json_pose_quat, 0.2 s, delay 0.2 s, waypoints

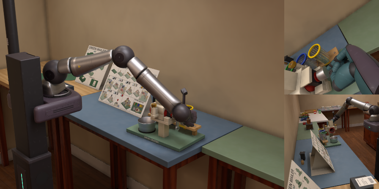R 493 -414 1048, 29 87 -41, 87 -41 -25, 0, tips 21 44 81, 18 48 124, 6 43 75, -10 40 66, -22 39 60. Base. Camera -859 -1553 1759, 65 68 -32, 72 -69 0
{"arm": {"position": [0.493, -0.414, 1.048], "rotation": [0.377, -0.742, -0.389, -0.394], "gripper": 0.000, "thumb": [0.021, 0.044, 0.081], "index": [0.018, 0.048, 0.124], "middle": [0.006, 0.043, 0.075], "ring": [-0.010, 0.040, 0.066], "little": [-0.022, 0.039, 0.060]}, "base": [0.000, 0.000, 0.000]}

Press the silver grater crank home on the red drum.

{"arm": {"position": [0.492, -0.409, 1.047], "rotation": [0.377, -0.743, -0.390, -0.394], "thumb": [0.021, 0.044, 0.080], "index": [0.017, 0.047, 0.124], "little": [-0.022, 0.038, 0.061]}, "base": [0.001, 0.000, 0.000]}
